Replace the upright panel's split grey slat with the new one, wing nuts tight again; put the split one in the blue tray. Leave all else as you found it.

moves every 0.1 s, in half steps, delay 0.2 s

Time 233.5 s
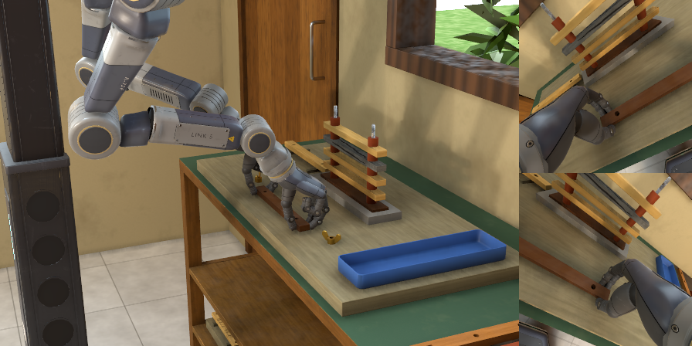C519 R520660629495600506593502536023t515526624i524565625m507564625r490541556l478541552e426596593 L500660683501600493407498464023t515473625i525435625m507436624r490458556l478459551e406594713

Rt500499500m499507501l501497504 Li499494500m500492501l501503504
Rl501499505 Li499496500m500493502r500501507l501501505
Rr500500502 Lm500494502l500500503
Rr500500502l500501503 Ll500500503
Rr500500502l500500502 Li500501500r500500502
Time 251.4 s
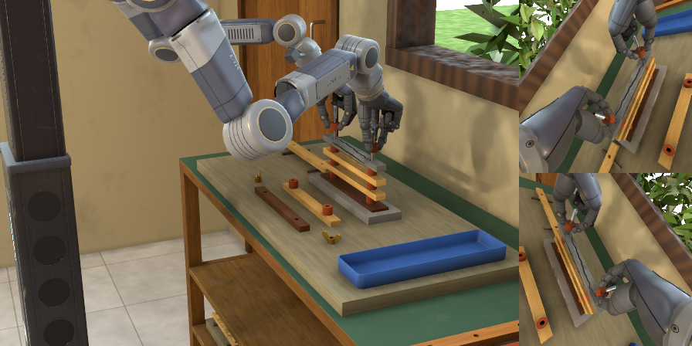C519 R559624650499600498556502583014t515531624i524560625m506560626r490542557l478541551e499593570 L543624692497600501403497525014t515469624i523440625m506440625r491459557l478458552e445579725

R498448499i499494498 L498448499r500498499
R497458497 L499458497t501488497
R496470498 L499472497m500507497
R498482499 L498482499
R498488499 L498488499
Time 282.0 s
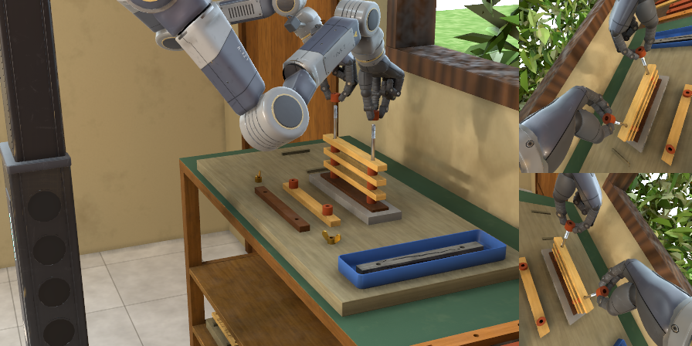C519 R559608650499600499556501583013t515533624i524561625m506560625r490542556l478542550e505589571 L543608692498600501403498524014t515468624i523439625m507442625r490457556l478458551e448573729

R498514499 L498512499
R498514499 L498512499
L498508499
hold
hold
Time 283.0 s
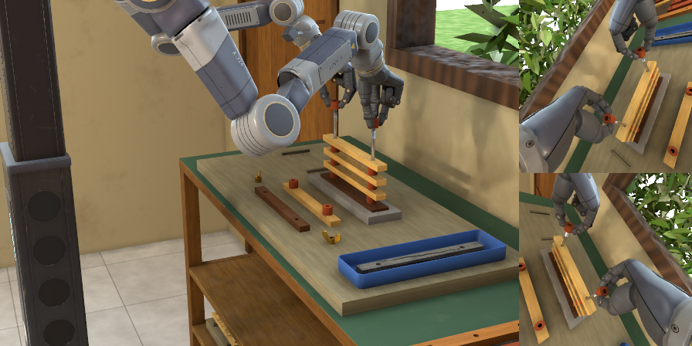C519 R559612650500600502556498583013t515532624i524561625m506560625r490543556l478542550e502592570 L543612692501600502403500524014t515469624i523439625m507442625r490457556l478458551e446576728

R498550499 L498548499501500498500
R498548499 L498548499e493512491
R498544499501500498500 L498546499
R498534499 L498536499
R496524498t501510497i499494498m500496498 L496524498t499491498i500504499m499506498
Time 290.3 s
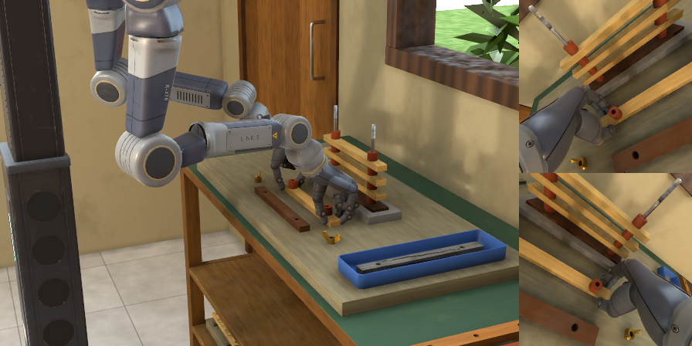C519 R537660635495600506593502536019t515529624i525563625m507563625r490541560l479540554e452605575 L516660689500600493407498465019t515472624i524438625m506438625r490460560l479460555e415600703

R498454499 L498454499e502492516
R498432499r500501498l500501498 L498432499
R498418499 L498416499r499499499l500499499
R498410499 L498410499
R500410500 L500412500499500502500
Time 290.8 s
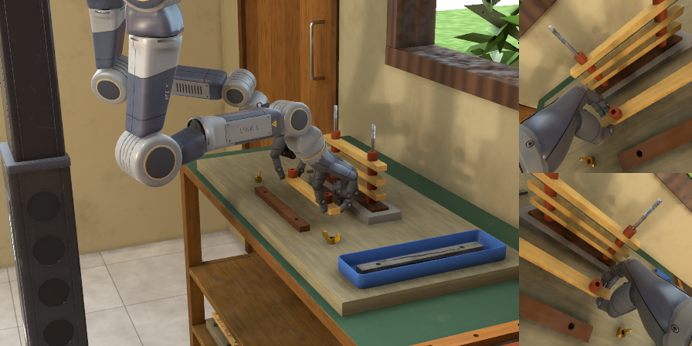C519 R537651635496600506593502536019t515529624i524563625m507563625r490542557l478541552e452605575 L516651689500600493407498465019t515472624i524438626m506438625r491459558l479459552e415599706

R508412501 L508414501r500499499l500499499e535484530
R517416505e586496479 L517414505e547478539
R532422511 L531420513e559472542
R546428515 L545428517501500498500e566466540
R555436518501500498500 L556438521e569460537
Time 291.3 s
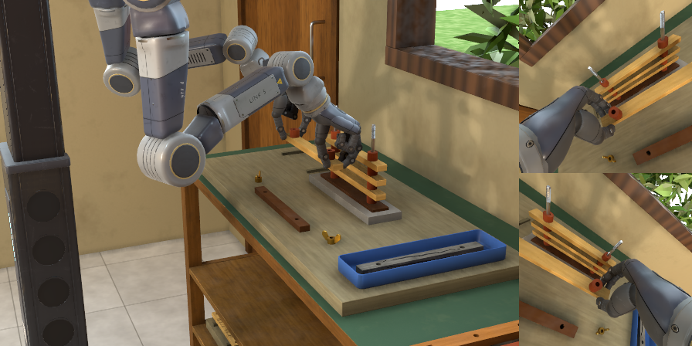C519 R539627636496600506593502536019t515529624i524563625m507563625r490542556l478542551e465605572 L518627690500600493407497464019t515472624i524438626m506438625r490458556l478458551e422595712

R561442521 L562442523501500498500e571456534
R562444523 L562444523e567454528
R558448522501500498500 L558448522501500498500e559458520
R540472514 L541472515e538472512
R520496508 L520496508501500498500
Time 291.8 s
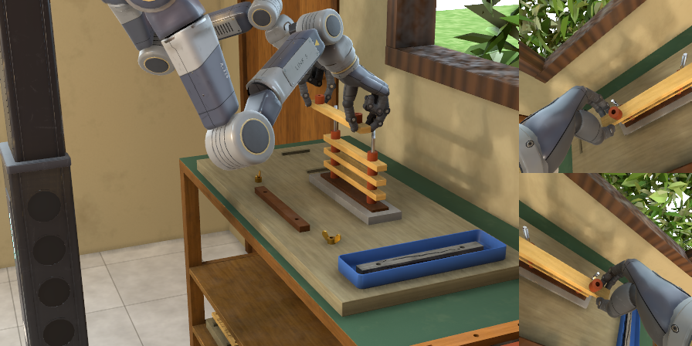C519 R554610642496600506593501535019t515529624i524563625m507563625r490542556l478542551e494597571 L534610695501600493407498464019t515472624i524438626m506438625r490458556l478458551e441584722

R509504504 L507506503
R504504502 L504504502
R502502501501500498500 L502502501
hold
hold
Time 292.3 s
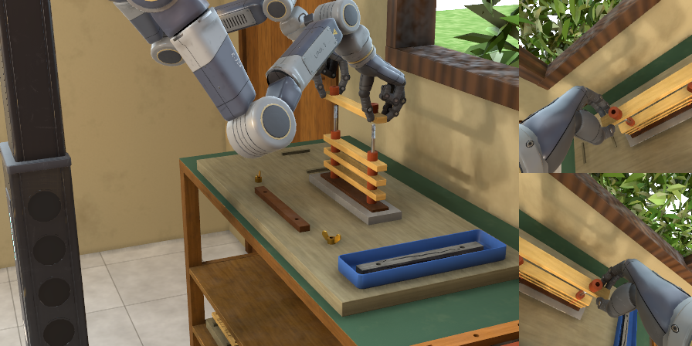C519 R561607644497600506593501535019t515529624i524563625m507563625r490542556l478542551e500593573 L540607698501600493407499464019t515472624i524438626m506438625r490458556l478458551e446581723

hold
hold
R499504497 L500502500501502498500
R501510498503500499500 L502506501
R500512500 L500510500502500501500
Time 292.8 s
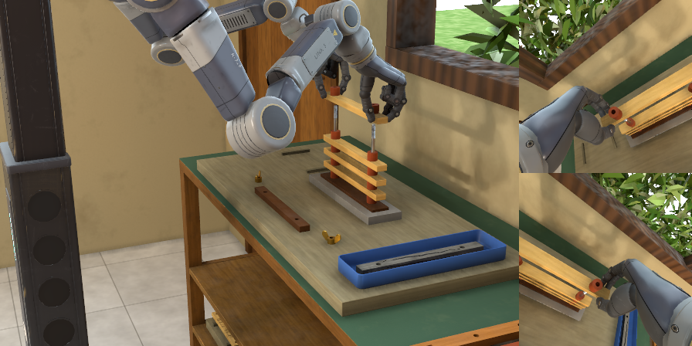C519 R561608644497600506593500535019t515529624i524563625m507563625r490542556l478542551e500593573 L541608698502600493406499465019t515472624i524438626m506438625r490458556l478458551e446581723

R498512499 L499512497
R499512497 L499514497
R499512497 L498512499
L496506498
L498502499
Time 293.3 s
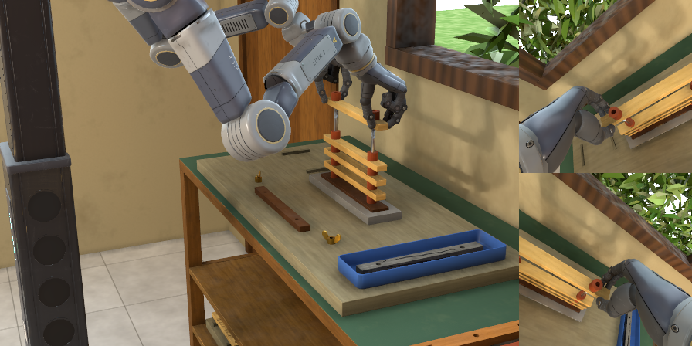C519 R562612644498600507594500535019t515529624i524563625m507563625r490542556l478542551e498594572 L541611698502600494406499465019t515472624i524438626m506438625r490458556l478458551e446582722

R498498499
L498498499
R498502499 L498500499
R498518499 L498518499
R496536498 L498540499
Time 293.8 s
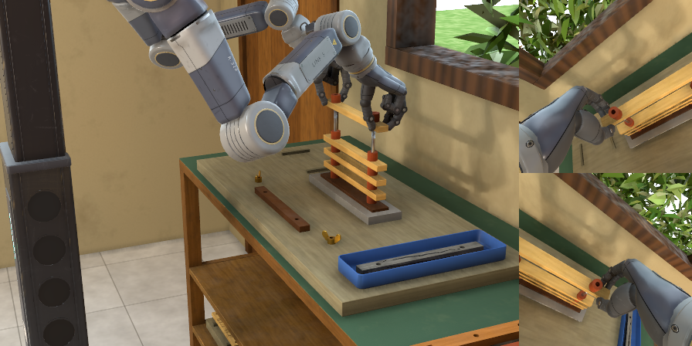C519 R562612644498600507594499535019t515529624i524563625m507563625r490542556l478542551e497595572 L541612698502600494406499465019t515472624i524438626m506438625r490458556l478458551e446582722

R496548498t500517495r500501500 L498550499
R498548499 L498550499498500499500
R498538499 L498540499e490510494
R497526501t500512497i499493498m500494498 L497526501t501487497i499508498m500504499r500499500e494504500
R498512499t500504499i500498499m500498499 L498512499t500496499i500503499m500501499
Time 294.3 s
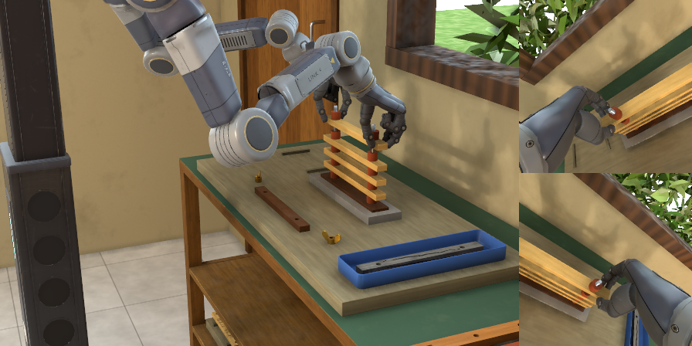C519 R562623644497600507594500535019t515529624i524563625m506563625r490543556l478542551e493597572 L541623698502600493406499465019t515472624i524438626m506438625r490458556l478458551e443586719

R498502499t500499500i500501500m500501500 Lt500501500i500499500m500499500r500501500
Rt500498500i500502500m500502500 Lt500502500i500498500m500498500r500501500
Rt500497500i500503500m500503500 Lt500503500i500496500m500496500
Rt500496500i500504500m500504500 L498500499t500504500i500496500m500495500
Rt500496500i500505500m500505500r500498503l501498504 Lt500504500i500493500m500494500r500500503l500502503
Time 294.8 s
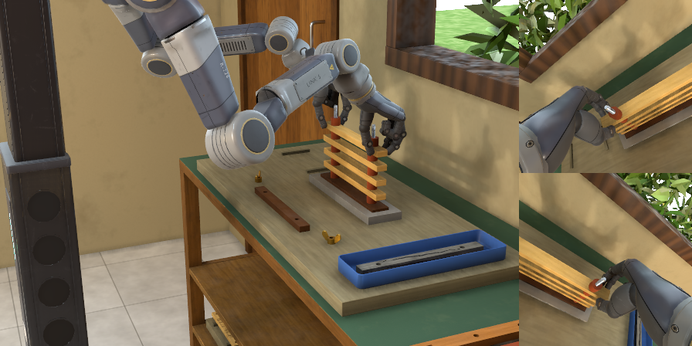C519 R562625644498600507594500535023t515527624i524565625m507565625r490543556l478542551e491598572 L541626698502600493406499465023t515474624i524436626m506436625r490458556l478458551e442587719

Rt500498500r500499503l500499503 Lt500501500i500495500r500501504l500501503
Rr500498506l501498506 Lr500501508l500501504
hold
Rl500500502 Ll501502504
Rr500500502l500500502 Lr500500502
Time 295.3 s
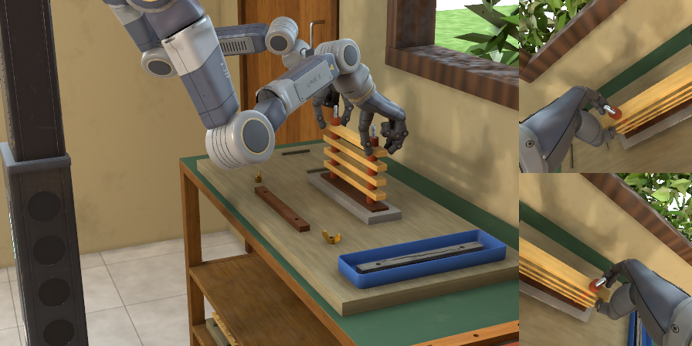C519 R562625644498600507593499535032t515523624i524570625m507570625r490541561l478540555e491598572 L541626698502600493406499465033t515477624i524430626m506430625r490460562l478459555e442587719

Rr500500502 Lr500500502l501501503
hold
Rr500500502l500500502 Ll500500502
R498496499r500500502 L498496499
R498480499l501500501 L498478499
R498458499 L498456499
R496432498 L498432499
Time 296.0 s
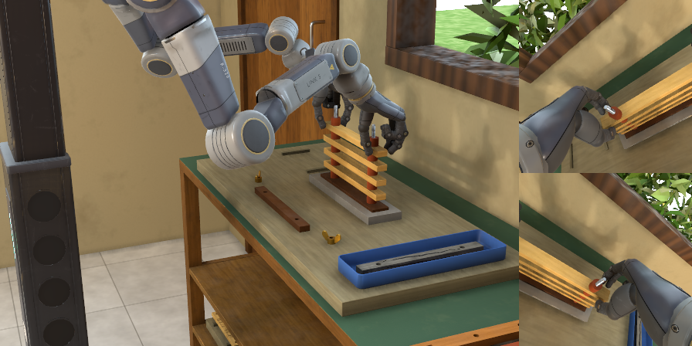C519 R562625644498600507594500535032t515523624i524570625m507570625r490541565l478539559e491598572 L541625698502600493406499465033t515477624i524429626m506430625r490460566l479461559e442587719

R493418497 L493418497
R474432489 L474430489e506480518
R454460481497500501500e498500490 L454460481e485496511
R441506476 L437508478
R433548474499500502500 L432548476499500502500
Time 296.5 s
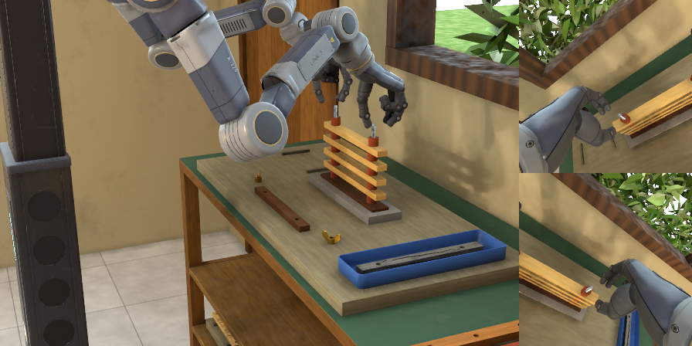C519 R559609644498600508594499535032t515523624i524570625m507570625r490541566l479539560e497595573 L539609697502600493406500465033t515477624i524429626m506430625r490460566l478461560e444582722

R433568474 L431568474
R435572475499500502500 L433572474e424546460
R435572475 L435572475e421540455
R435570475 L435572475499500502500e419534449
R435570475499500502500 L435570473e422520459
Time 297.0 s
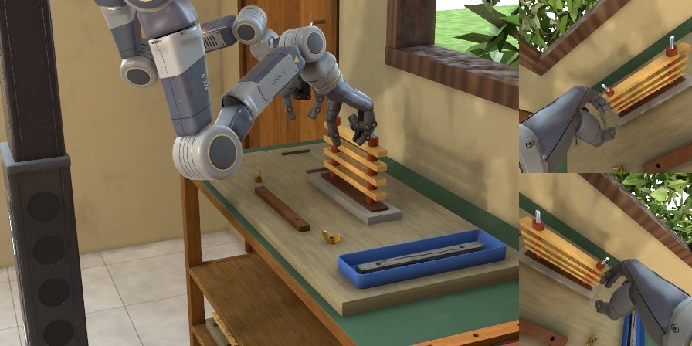C519 R542620637497600507594501535032t515523624i524570625m507570625r490541566l479539560e474604570 L522620691501600493406499465033t515477624i524429626m506430625r490460566l478461560e427593715

R435570475 L435568473e429502484
R438568477 L436566476
R446564480 L444564479
R464550487 L463550485
R483534493 L484534491
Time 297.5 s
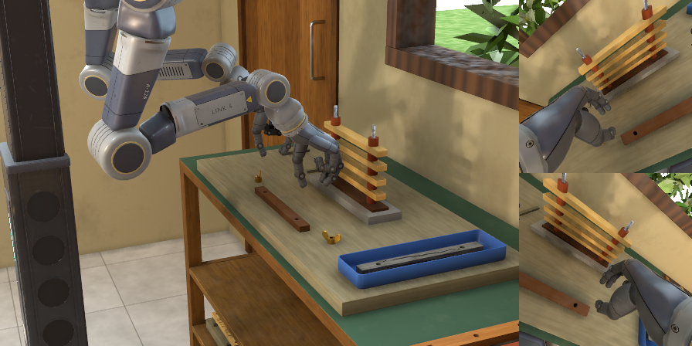C519 R525639630496600506594502535032t515523624i524570625m507570625r490541566l479539560e436602581 L505639684501600493407499465033t515477624i524429626m506430625r490460566l478461560e406596708

R495520496 L495520496
R497512497499500502500 L497510497
L496506498
R498500499
hold
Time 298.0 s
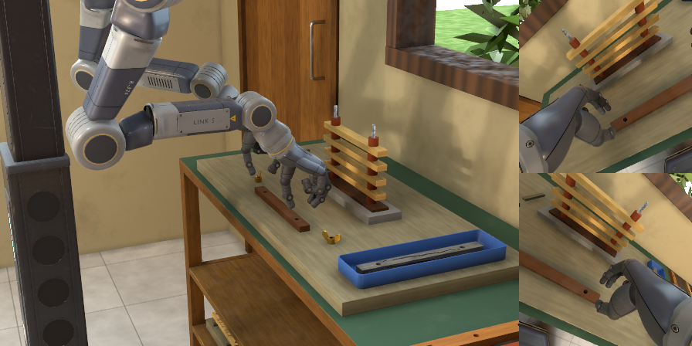C519 R520648629495600506593503535032t515523624i524570625m507570625r490541566l479539560e428599583 L500648682501600493406498465033t515477624i524429626m506430625r490460566l478461560e403595710

hold
hold
R498516499500498500500 L499516497
R498534499 L496532498499498502500
R498540499 L494538498
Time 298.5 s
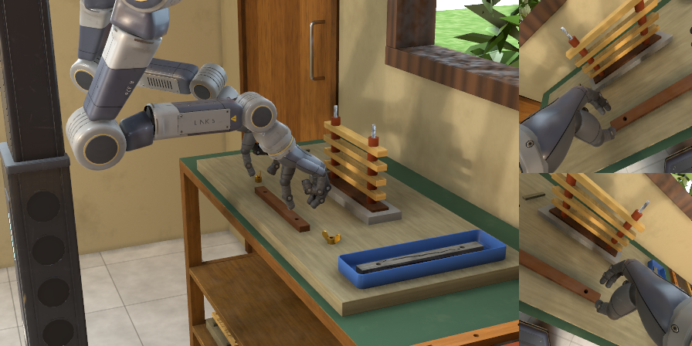C519 R520649629495600506593503536032t515523624i524570625m507570625r490541566l479539560e428599583 L500649683501600493406498465033t515477624i524429626m506430625r490460566l478461560e403594711

R498538499 L496538498
R499532497 L498532499
R499524497 L498524499
R498512499
L498502499
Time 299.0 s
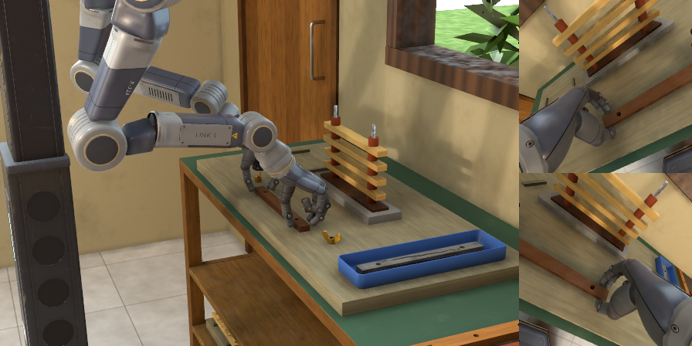C519 R520659629495600506593503536032t515523624i524570625m507570625r490541566l479539560e429599583 L499659683500600492407497464033t515477624i524429626m506430625r490460566l478461560e403595709

hold
Rt500504500i500496500m500496500 Lt500496500i500505500m500504500
Ri500495500m500495500 Lt500495500i500506500
Rt500504500i500495500 L499500497i500506500m500505500
Rt500504500i500495500m500495500 Lt500496500i500506500m500505500
Rt500504500i500495500m500495500 Lt500496500i500506499
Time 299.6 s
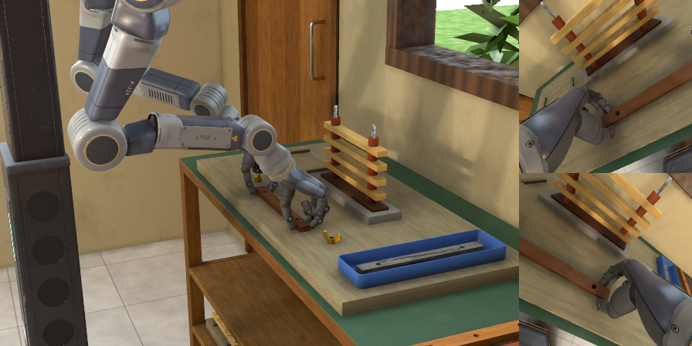C519 R520660629495600506593503536025t515526624i524566625m507566625r490541566l479539560e429599583 L499660683500600492407497464025t515473624i524434626m506433625r490460566l478461560e403595709

Rt500499500i500494500m500495500 Lt500501500i500501499m500505500
Rt501504499i499498499m499499499 Lt500497499i499503499m500501500
Rt501512497i499496498m499497498r500500498l500500498 Lt501489497i499506498m500503498r500500498l501500498
Rt502520495i498495498m499495497r500500497 Lt502482495i499509498m500505497r500500497
Ri499493498l501500497 Lt502481495m499506497l501500497
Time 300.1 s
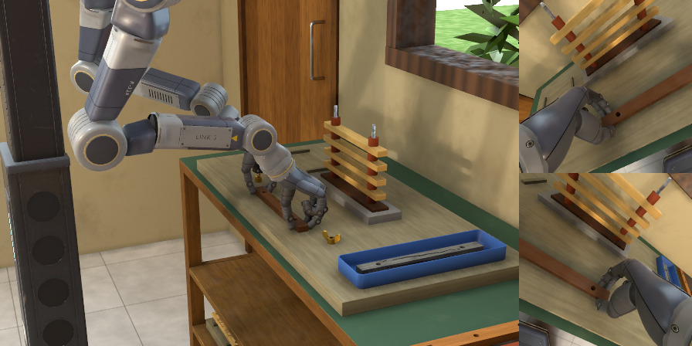C519 R520660629495600506593503536021t515526624i524562626m506563625r490541566l479539560e429599583 L499660682500600492407497464022t515474624i524437625m506437625r490460566l478461560e403595709

Ri499491497m500492497r500500497 Li498509498r500500497l501500497
Ri499490497m500491497r500500497l501500497 Lt501483495r500500497
Li498510497m500507498r500500497l500500498
Rr500500497l500500498 Lr500500497l500500498
Rl500500498
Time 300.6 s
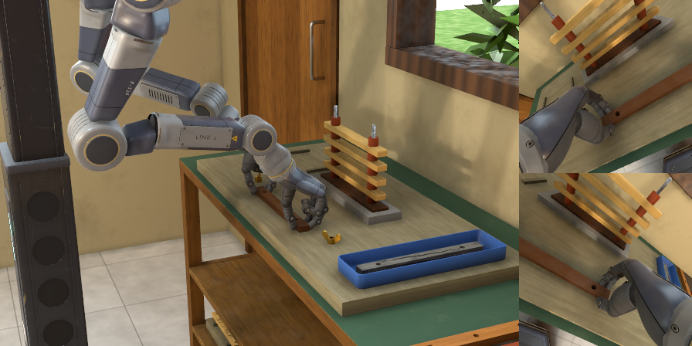C519 R520660629495600506593503536019t515529624i524563625m506563625r490540561l480539556e429599583 L499660682500600492407497464019t515471624i523437626m506437625r490460562l480461556e403595709

R499496497r500500497l500500498 L498496499r500500497l500499498
R499478497 L498478499
R500456500t501517495r499501498l500501498 L500456500
R507432503 L508432501r499499498l500499498
R517414505 L517416505e511506494
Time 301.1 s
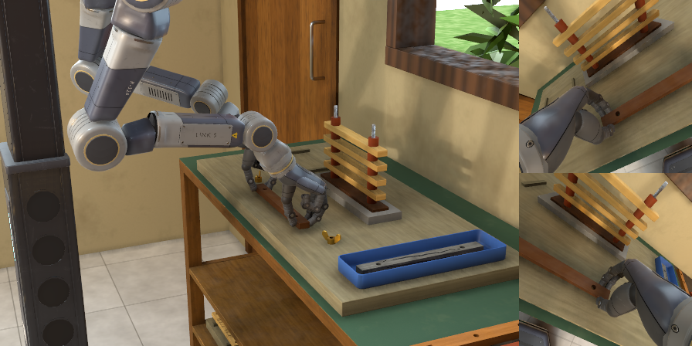C519 R520657629495600506593503536019t515529624i524563625m506563625r491540558l479539553e429599583 L499657682500600492407497464019t515471624i524437626m506437625r491460558l479460553e403595709

R535410510r500501499l500501499 L535410510
R550418516501500498500 L551416517r500498499l500499499
R559428520 L559426520
R563434522r500502499l500501500 L562436523501502498500e569506500
R564436522 L565438525e582482538
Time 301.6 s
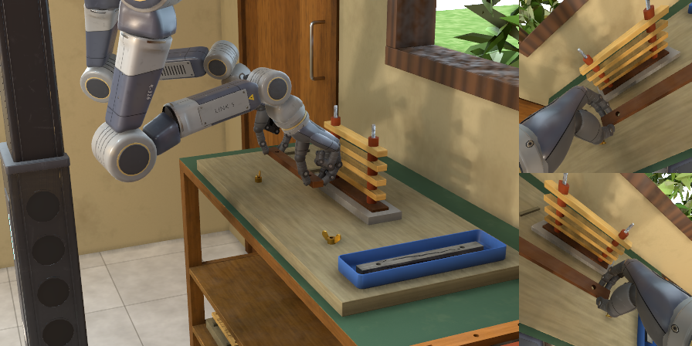C519 R529635632496600506593502536019t515529624i524563625m506563625r490542556l478541551e441604579 L508635686500600492407497464019t515471624i524438626m506437625r490458556l478459551e409598706

R565434525 L571432527e589464556
R569430526 L571428527e591454557
R569428526 L571428527e588450549
R568430524 L568430524501500498500e581448540
R563436522 L564436522e570448529
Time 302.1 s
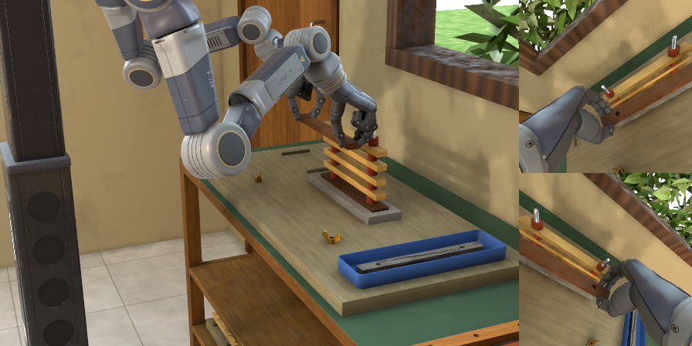C519 R548617639496600506593502536019t515529624i524563625m506563625r490543556l478542551e481602569 L527617693500600492406497465019t515471624i524438626m506437625r490457556l478458551e431593715

R545460517 L545460517e545464517
R524488510501502498500 L524490510e519486506
R509504504 L509504504
R504502502 L504504502501500498500
R502502501
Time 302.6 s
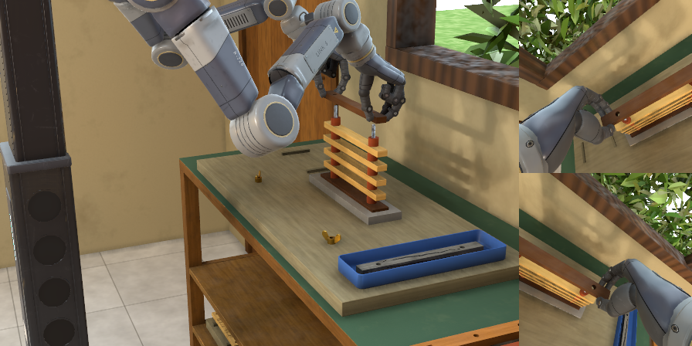C519 R561607644496600506594502535019t515529624i524563625m506563625r490543556l478542551e501592572 L541607698500600492406498465019t514471624i524438626m506437625r490457556l478458551e446582721

hold
hold
hold
hold
R498500499 L498502499499500502500
R499504502499498502500 L499506502
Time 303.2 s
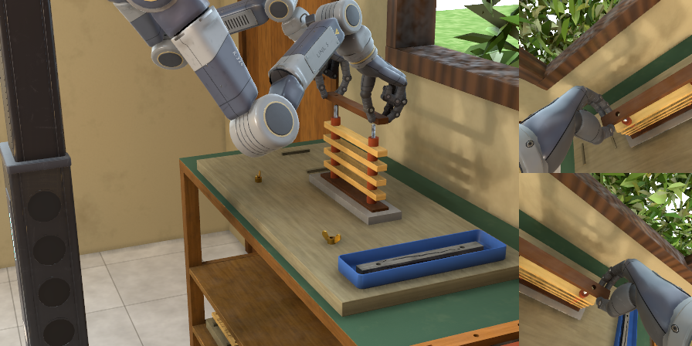C519 R561608644496600506594502535019t515529624i524563625m506563625r490543556l478542551e501592572 L541608698501600493406498465019t515471624i524438626m506437625r490457556l478458551e447582721

R499510502 L500508500499500502500
R500512500 L498512499
R496514498 L496512498
R496510498 L496512498
R498506499
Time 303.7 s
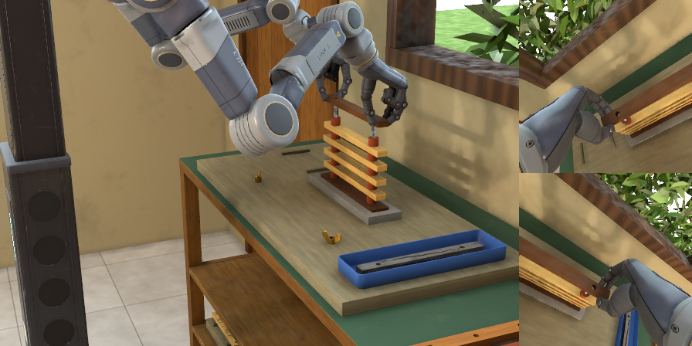C519 R562610645495600505593503536019t515529624i524563625m506563625r490543556l478542551e501592572 L541610698500600492407497465019t515471624i524438626m506437625r490457556l478458551e447583721

R498502499
hold
hold
R498512499 L498512499
R496524498 L496526498
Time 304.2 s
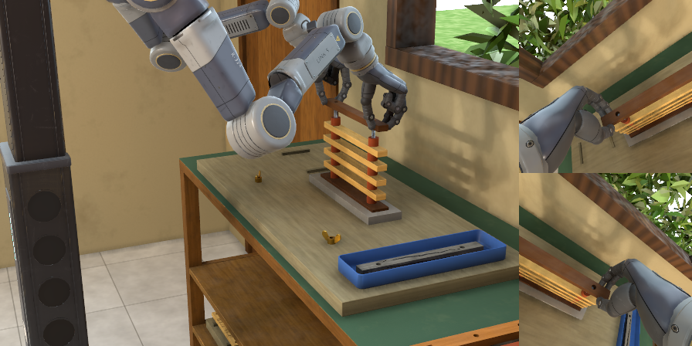C519 R562612645495600505593503536019t515529624i524563625m506563625r490543556l478542551e500593572 L541612698500600492407497465019t515471624i524438626m506437625r490457556l478458551e446583720

R496526498 L496526498
R498518499t500513496i499493498m500494497 L498520499t501488497i499507498m500505498
R498510499t500504499i500498499m500498499 Lt500496499i500502499m500502499
Rt500499500i500501500m500501500 Lt500501500i500499500m500499500
Rt500498500i500502500m500502500 Lt500502500i500498500m500498500
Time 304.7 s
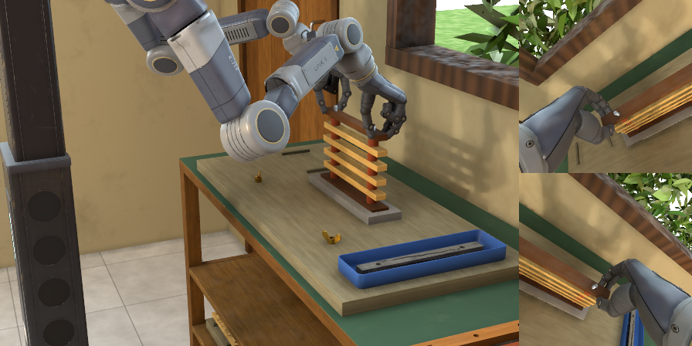C519 R561617645495600505593503536019t515529624i524563625m507563625r490543556l478542551e498595572 L541617698500600492407497465019t514472624i524437626m506437625r490457556l478458551e444585719

Rt500497500i500503500m500503500 Lt500503500i500497500m500496500
Rt500496500i500504500m500504500 Lt500504500i500496500m500495500
Rt500496500i500505500m500506500r500498504l501498503 Li500494500m500495500r500500503l500501504
Rt500498500m500504500l500499503 L498500499t501502500r500501504l500501503
Rr500498507l501498505 Lt501500500m500498500r500502507l501502506
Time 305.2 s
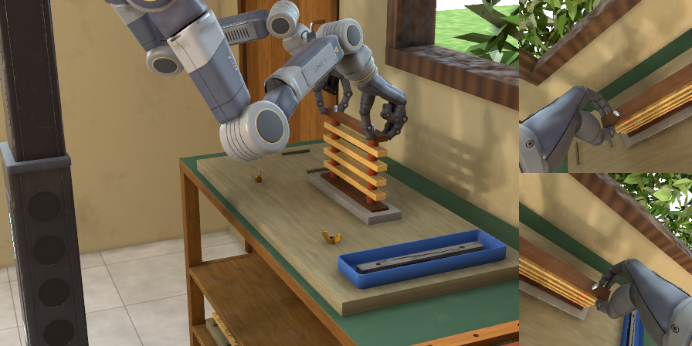C519 R561617645495600505593503536028t515524624i524567625m507567625r490543556l478542551e497595572 L541617698500600492406497465028t514476624i524433626m506432625r490457556l478458551e444586719

Rr500500504l500499503 Lr500501504l500501502
Rr500500502 Lr500499504l500500502
Ri499500500r500500502l500500502 Lr500500502l500500502
Lr500500502
hold
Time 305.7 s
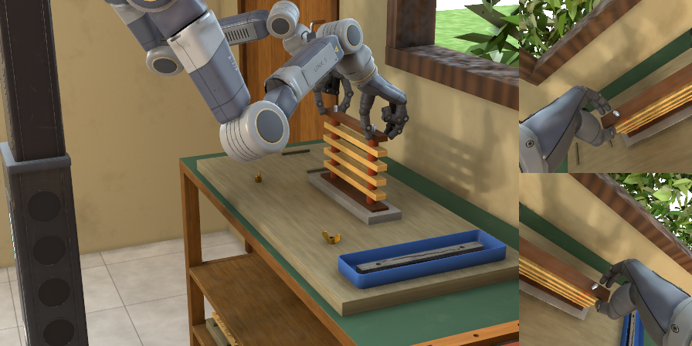C519 R561617645495600505593503536032t514523624i524570625m507570625r490541562l478540556e497595572 L541617698500600492406497465032t515477624i524429626m506430625r490458563l478460556e444586719

Rr500500502l500500502 Lr500501501l500500502
R498496499 L498494499r500501501
R498478499 L498478499l501500501
R495462496500498500500t501503500i500497500m500497500r500499501l501499501 L494462498500502500500t500497500i500503500m500503500r500500501l501501501
R483462482500490500500t501505499m500498499r500499500l501499500 L478462502500508500500t500495499i500504499m500502499l501501500e492488518
R471476466499482497500t500503500m500498500r500499501e485508474 L456476506503516499500t500498500i500503500m500503500
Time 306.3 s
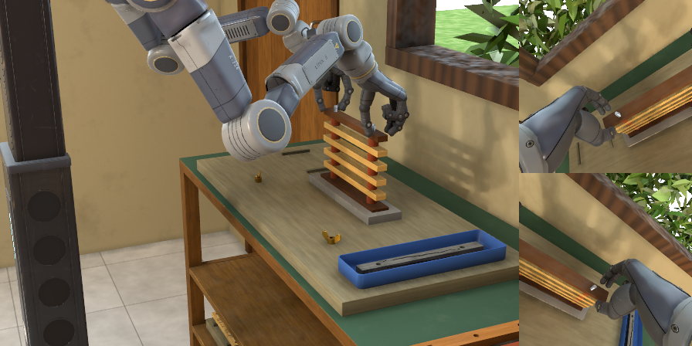C519 R561614645495600506593502536032t514523624i523570625m507570625r490541565l478540559e498594572 L541614698500600492406497465032t515477624i524429626m506430625r490460565l478460559e445585719

R458512450499476497500t500505499i500497499m500497499r500500499e450524464 L436510508503526499500t500495499i500503499m500502499
R449544440499470497500t500500501i501500500m500499501r500500501 L421542508503532499500t500501500i500500501m500501500
R444556438499468497500i500501500 L416556509504532500500t500496499i500503499m500502499r500500499
R445558438497468497500 L417558511504532500500t500502501i500499500m500500501r499500500
R448558437497466497500t500499500 L417558511503534499500r500500501e405524469
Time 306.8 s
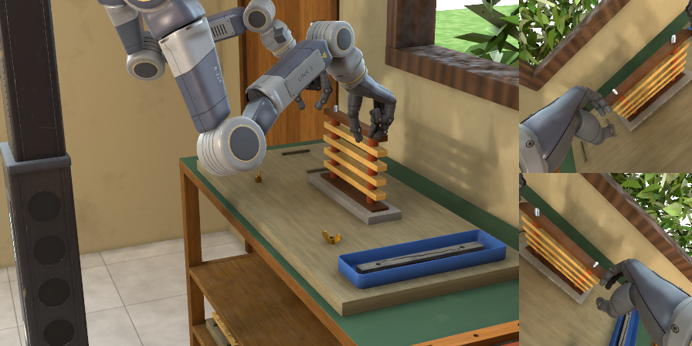C519 R552617633496600504584501555024t515528624i524566625m507567625r490540566l479539559e488599566 L526616700499600495401498485024t515472624i524433626m506433625r490460566l479461559e431588720

R449558436497466497500 L419558512504534500500m500499501r500500501e407512473
R451560441498466495500 L424560512505534498500e416502478
R455566447498468495500 L431566510504532500500e426492486
R464574457497476497500 L444572509502522501500e446490490
R475574470496486498500 L461574505502512501500e463494491
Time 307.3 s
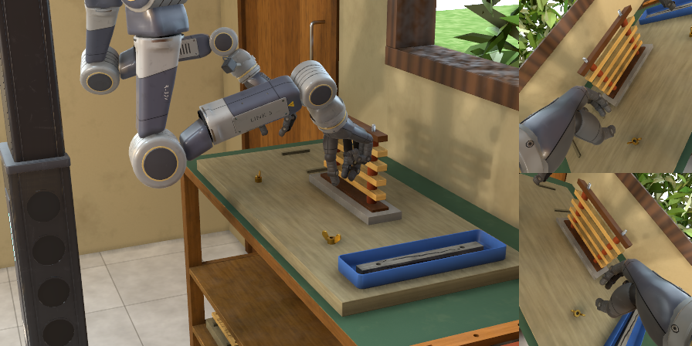C519 R538633616500600502564499577026t515526624i523568625m507567626r490540567l479539559e456606575 L505633703500600499401501516026t515474625i524433625m506433625r490460566l479461559e405594712

R487558484 L480558502
R495536491 L492536499500502500500
R498520495498498499500 L499518497
R499512497 L498510499
R498506499
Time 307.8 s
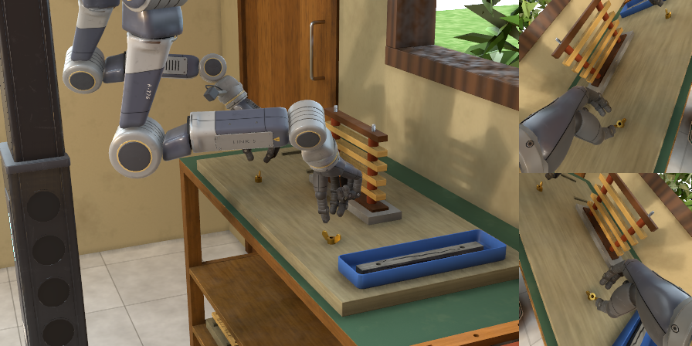C519 R534648611500600501556499583026t515526624i523568625m507567626r490540567l479539559e446604586 L498648704500600500403500525026t515474625i524433625m506433625r490460566l479461559e396593710

L498502499
hold
L498500499
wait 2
R499516497500504500500 L496514498
R501534498502508501500 L494532498500498500500
